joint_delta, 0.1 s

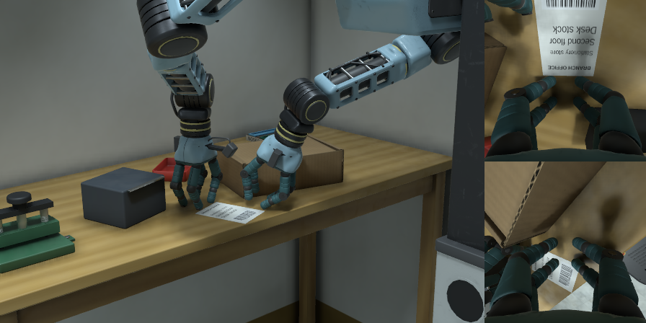R joints 42 16 -91 84 21 -58 -127, 432 27 822, 40 19 -90, -75 -50 -44, 20, tips 19 -18 131, 19 18 131, -19 17 131, -19 -18 131. L joints 59 16 -96 55 71 -61 -22, 514 124 815, 2 1 -100, -39 92 0, 26, tips 19 21 131, 19 -21 131, -19 -21 131, -19 21 131. Torso joints 843. Base. Camera -599 816 1274, 78 -56 -28, -59 -81 -2

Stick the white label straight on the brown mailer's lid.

R499498500498499500501500t500501500i500500500m500503501r500499500 L500499500498500501499501t501500500i500499500m500500500r500500500 B500500500
